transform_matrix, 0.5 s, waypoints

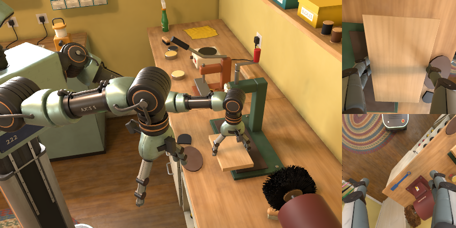R 641 22 409, 1 0 -100, 1 100 0, 126, tips 0 -75 146, 12 74 147, -12 74 147. L 581 508 80, -1 -1 -100, -70 -71 1, 114, tips 0 66 147, 12 -65 148, -12 -65 148. Camera 980 -349 957, -50 63 -59, 81 59 -6
right matrix: -1.000 0.007 0.009 0.641 0.007 1.000 0.003 0.022 -0.009 0.003 -1.000 0.409; gripper: 0.126; thumb: 0.000 -0.075 0.146; index: 0.012 0.074 0.147; middle: -0.012 0.074 0.147
left matrix: 0.711 -0.703 -0.007 0.581 -0.704 -0.711 -0.006 0.508 -0.001 0.009 -1.000 0.080; gripper: 0.114; thumb: 0.000 0.066 0.147; index: 0.012 -0.065 0.148; middle: -0.012 -0.065 0.148

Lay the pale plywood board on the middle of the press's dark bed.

right matrix: -1.000 0.010 -0.011 0.637 0.010 1.000 -0.005 0.019 0.011 -0.005 -1.000 0.402
left matrix: 0.711 -0.703 -0.004 0.580 -0.703 -0.711 0.000 0.542 -0.003 0.003 -1.000 0.081; gripper: 0.099; thumb: 0.000 0.036 0.149; index: 0.012 -0.042 0.150; middle: -0.012 -0.042 0.150
